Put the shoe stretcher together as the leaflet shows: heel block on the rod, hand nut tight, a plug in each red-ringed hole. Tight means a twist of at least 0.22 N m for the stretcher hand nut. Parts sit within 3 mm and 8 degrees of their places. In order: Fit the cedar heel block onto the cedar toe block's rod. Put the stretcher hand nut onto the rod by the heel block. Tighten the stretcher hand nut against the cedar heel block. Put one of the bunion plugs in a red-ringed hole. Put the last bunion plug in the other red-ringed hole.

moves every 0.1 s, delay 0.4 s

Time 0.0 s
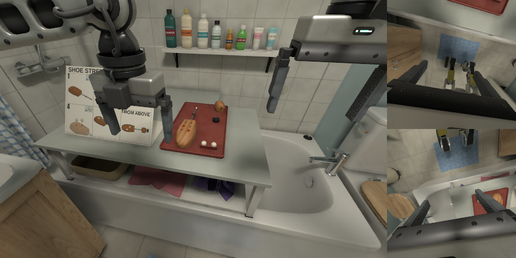C536 R548533306500600500403500522110e600491259 L473552316500600500598500478110e404510299 E513536

hold
B502500504
B508500514
B517500528
R499501502 B526501542
L499501501 B533502553
B538502563
B542503570
B544503575
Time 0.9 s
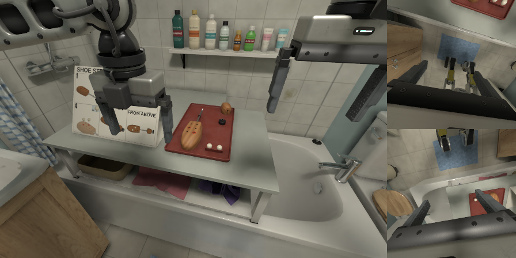C536 R548533306500600500403500522110e601491256 L473552316500600500598500478110e405510299 E513536

R499500501 B545503576
L499500500 B544503574
B542503570
B538502563
B532502554
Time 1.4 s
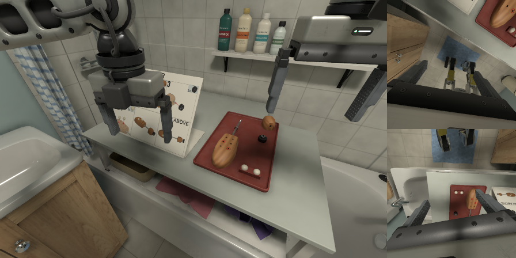C536 R547533306500600500403500522110e601491253 L473552316500600500598500478110e405510299 E513536

B525501542
B517501529
R501499498 L501500500 B509500515
hold
L501499499
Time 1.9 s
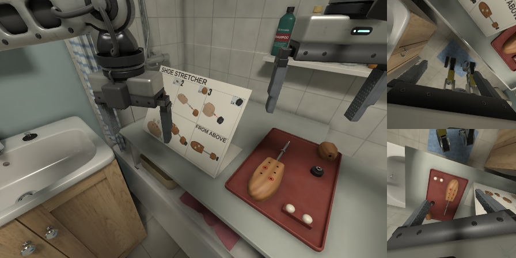C536 R547533306500600500403500522110e600491256 L472552316500600500598500478110e404510299 E513536

hold
L500500500
hold
hold
hold
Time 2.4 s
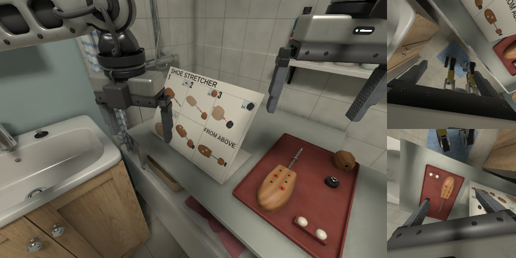C536 R548533306500600500403500522110e600491259 L473552316500600500598500478110e404510299 E513536

E490503
E465510
E432519
E402527
E386531
E389531
E410525
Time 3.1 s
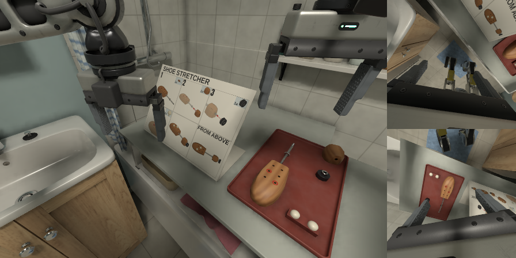C537 R542533309500600500401500515110e598491266 L466552314500600500599500485110e399509292 E508537

E445515
hold
hold
hold
hold
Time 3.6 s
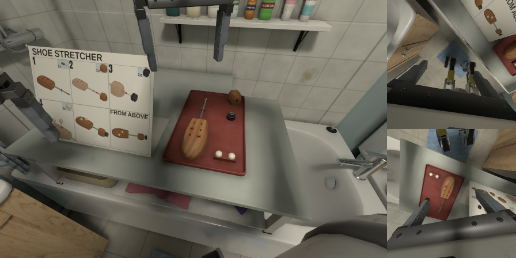C545 R498530321500600500406500466110e568488310 L429549289500600500594500534110e381506237 E480545

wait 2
R500500500500523500460
R500500500500546500500e501490492
R500500500500556500500
R500499500500557500500e501486489 L502501502500501500488
R500500500500558500500 L513507511503504500500
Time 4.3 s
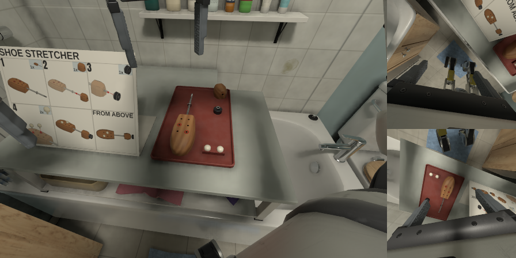C547 R489529321500600500410500457110e560487316 L424548282500600500590500543110e380506226 E474546

R500500500500557500500e500485487 L525514521505507500500
R500500500500557500500 L534519528506508499500
R500499501501557500500 L539521532506508499500
R500500500500557500500e498486485 L541521532507508500500
R502502502500554500500e499490489 L542521532507509500500e522501538
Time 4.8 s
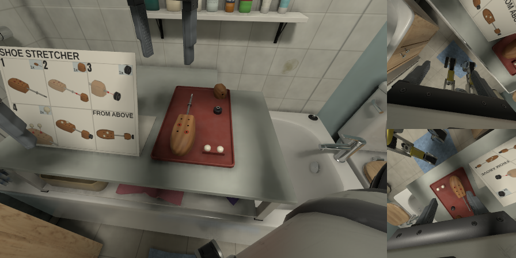C547 R489529321500600500413500549070e560481311 L426550284500600502591499541098e381506228 E474546

R508510515502541501500e506503501 L542520531507509500500e524502537
R514520529503526501500e512512510 L542521532507509500500e526505536
R519527539503518501500e516520517 L542521532507508500500e529507535
R521528542503517501500e516521516 L542521532507508501500
R521528543504517502500e517523516 L541521533507508501500
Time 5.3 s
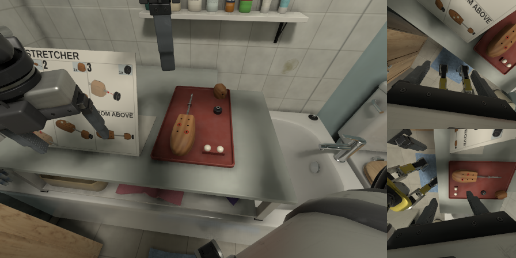C547 R490529321501600500498500600070e560474304 L446560300501599512596495526098e390506248 E474546

R522528543504517502500e516526516 L541521533507509501500
R521528543504517502500e515529516 L539522534508509501500
R521528543503517502500 L538522535508508501500
R521527543503516503500e511524511 L535523538507508502500
R522527543504516503500e510525510 L531523539507508502500
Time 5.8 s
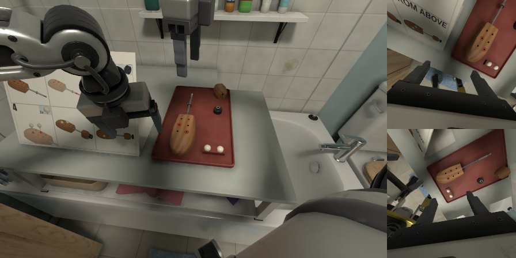C547 R498541338499600505534496594070e567484312 L467570315503597522599495511098e406510266 E474546

R522528543504517503500 L523522537507508502500
R521528543503517503500 L514518532507507502500
R520527543503517503500e501522509 L506510520505504501500
R521528542503517503500e499524510 L502504508
R521529542504516504500
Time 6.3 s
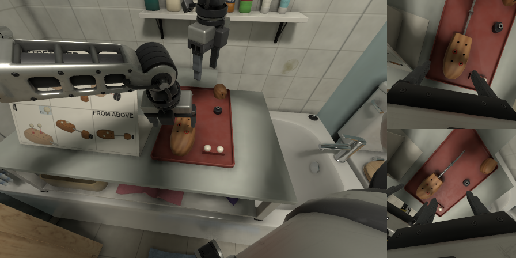C547 R511557363497599512563493577070e573498319 L488584336504594534600498494098e426519279 E474546

R520529542504516504500
R520531541503517504500
R518532538503517505500
R514532531503516505500
R510528523503514504500
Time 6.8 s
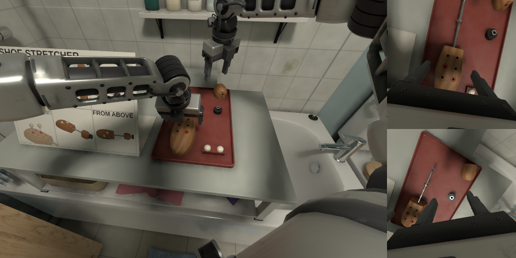C547 R522572386496598518584494553070e573509323 L492589344505591540599500487098e432523281 E474546

R504517512503509503500
hold
R499500500
R499499500500500500500
hold
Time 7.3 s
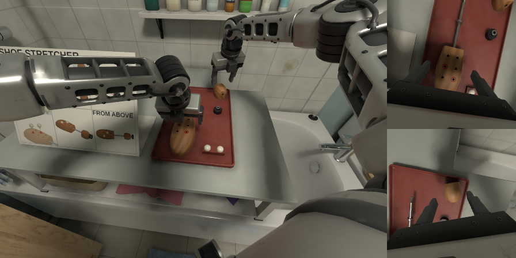C547 R531589403495597524597499526070e567521328 L492589344505591540599500487098e432523281 E474546

R499502500 L500502500500501500500
R499513501500502500500 L499515500
R499525501500503500500 L499528501500501501500
R499527501 L500531501
R500522500500501500500 L501524500
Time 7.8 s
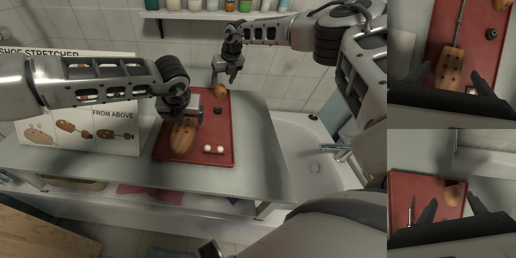C547 R532590404494597525597500523070e567522328 L492589344505591540599500487098e432523281 E474546

R500512499 L499513500
R500505500 L499505499
L500501500
hold
R500500500500500500460 L500500500500500500460
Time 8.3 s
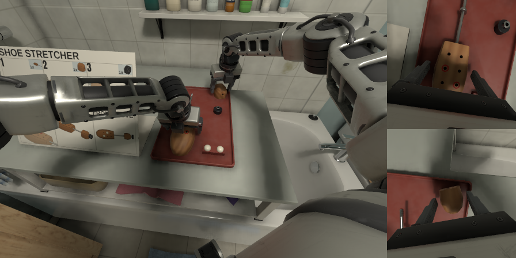C547 R531601405495597525598500520070e565527329 L492600345505591540599501486098e434529281 E474546

R500500500500500500460 L500500500500500500460
R500500500500500500460 L500500500500500500460
R500500500500500500490 L500500500500500500490
R500500500500500500490 L500500500500500500490
R500500500500500500490 L500500500500500500490
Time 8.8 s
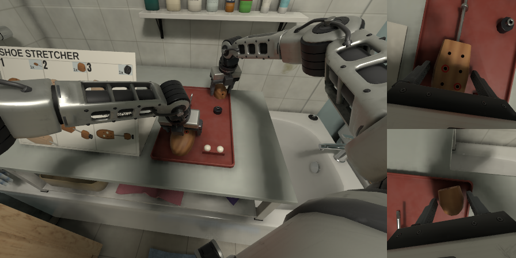C547 R531602405495597525598500520068e564528329 L492601344505591540599501486086e434530282 E474546

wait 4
R500495500 L500491500
R500489500 L500482499500501500500
R500482500 L502475493500506500500
R500480500500496499500 L505476485500511500500
R500486500501477494500 L507484479501515500500
R500495500502457489500 L507494477500518500500
R500500500503448486500e500499500 L507499481500520500500
